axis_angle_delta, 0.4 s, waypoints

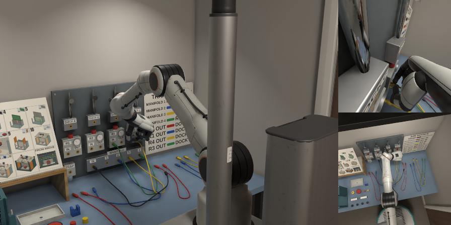R 850 -237 132, 38 -2 -92, -3 -100 0, 0, tips 18 50 154, 26 75 158, 9 64 89, -15 61 79, -31 59 72. Base. Camera -507 652 689, 75 -61 -25, -63 -77 -1

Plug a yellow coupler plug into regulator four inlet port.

position: 0.1 0.3 0.3; rotation: 0.07 -0.93 0.36 0.4; thumb: 0.5 1.8 -0.8; index: 0.5 -2.2 -1.7; middle: 0.0 0.0 0.0; ring: 0.0 0.1 -0.1; little: 0.1 0.0 0.0
base: 0.0 0.0 0.0
